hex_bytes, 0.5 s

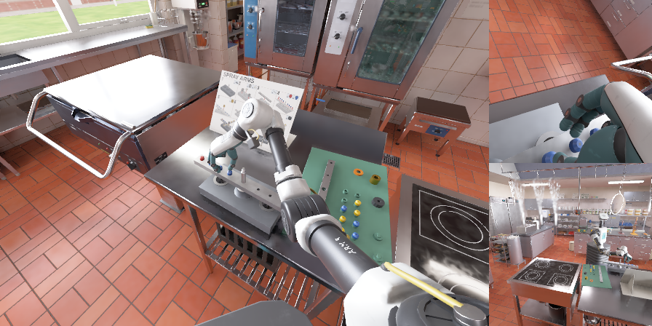R -71 490 489, 0 100 0, -100 0 -9, 24, tips 15 27 124, 23 66 125, 6 66 125, -10 41 65, -21 40 59. Base. Head -17 44. Camera 622, 0 69 72, 100 0 0

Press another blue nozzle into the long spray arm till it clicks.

80A82E8E2800800800BF48008008008008008008008008008008008007FC7F2808800800800800800
